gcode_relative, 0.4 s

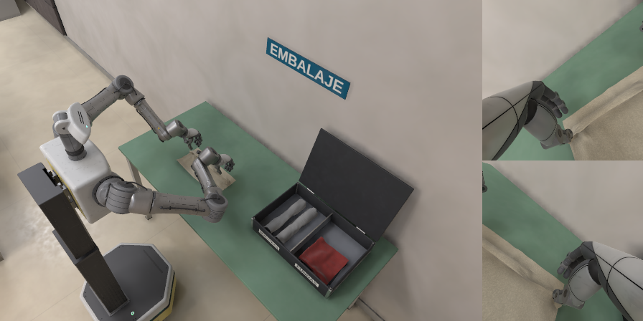R 692 -136 89, -1 -3 -100, 100 1 -1, 31, tips 15 27 134, 25 75 135, 7 75 135, -11 75 131. L 691 119 90, -1 3 -100, -100 -1 1, 31, tips 15 -27 134, 25 -74 135, 7 -74 135, -12 -75 131. Base. Camera -143 -1110 1603, 47 47 -75, 72 -69 2

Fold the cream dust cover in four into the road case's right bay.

T1 G91 G1 X-10.3 Y10.8 Z-28.1 A-1.0 B-0.1 C0.0 S29.9
T1 M100 (thumb) 0.7 -1.6 -0.2
T1 M100 (index) 0.0 -0.8 0.0
T1 M100 (middle) 0.0 -0.7 0.0
T2 G91 G1 X-8.7 Y-8.5 Z-28.6 A1.1 B0.5 C0.0 S26.0
T2 M100 (thumb) 0.4 0.9 0.1
T2 M100 (index) -0.6 0.2 -0.5
T2 M100 (middle) 0.0 1.3 -0.5
